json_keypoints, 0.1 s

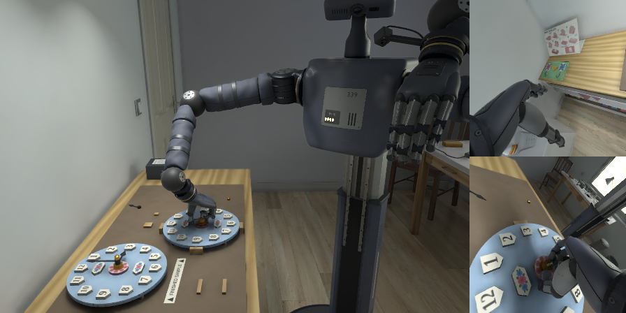R 361 -363 48, -2 -7 -100, -97 22 0, 14, tips 18 26 106, 17 67 107, 6 44 74, -10 40 64, -21 39 59. L 476 268 456, 0 0 -100, -100 0 0, 96, tips 15 12 123, 21 -106 124, 4 -106 125, -12 -107 122, -28 -104 102. Base. Camera 1042 403 607, -71 -64 -30, -66 75 -2
{"right": {"points": [362.7, -354.9, 167.3, 377.3, -366.8, 47.6, 344.0, -359.2, 47.6], "thumb": [17.7, 26.3, 106.5], "index": [17.3, 67.2, 107.4], "middle": [6.5, 43.7, 73.7], "ring": [-9.9, 40.3, 63.9], "little": [-21.4, 39.3, 59.0]}, "left": {"points": [475.9, 268.4, 575.6, 417.8, 268.4, 455.6, 533.8, 268.4, 455.6], "thumb": [15.1, 12.0, 123.1], "index": [21.1, -105.7, 124.2], "middle": [4.0, -106.2, 125.3], "ring": [-12.5, -106.9, 121.5], "little": [-28.1, -104.4, 102.2]}, "base": [0.0, 0.0, 0.000]}

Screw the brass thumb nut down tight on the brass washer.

{"right": {"points": [357.4, -355.0, 167.4, 376.1, -359.9, 47.7, 343.0, -367.9, 47.7], "thumb": [17.7, 26.4, 106.5], "middle": [6.5, 43.7, 74.2], "ring": [-9.9, 40.3, 66.0], "little": [-21.0, 39.4, 59.3]}, "left": {"points": [475.5, 268.1, 575.8, 417.5, 268.1, 455.8, 533.5, 268.1, 455.8]}}
